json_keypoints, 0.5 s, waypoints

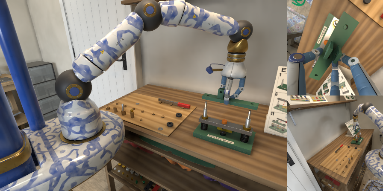R 565 -290 177, 0 2 -100, 98 22 0, 20, tips 0 -43 146, 4 2 145, -5 2 146. Base. Camera -104 -559 464, 59 72 -38, 76 -65 -6
{"arm": {"points": [564.5, -292.2, 297.1, 545.1, -294.1, 177.0, 584.0, -285.5, 177.2], "thumb": [0.0, -43.2, 145.9], "index": [4.3, 2.4, 145.1], "middle": [-5.1, 2.4, 145.9]}, "base": [0.0, 0.0, 0.000]}

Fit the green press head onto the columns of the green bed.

{"arm": {"points": [552.8, -293.6, 297.1, 525.0, -298.2, 177.1, 579.5, -286.0, 177.1], "thumb": [0.0, -10.6, 135.0], "index": [-28.5, -16.8, 111.8], "middle": [29.7, -16.6, 111.3]}}
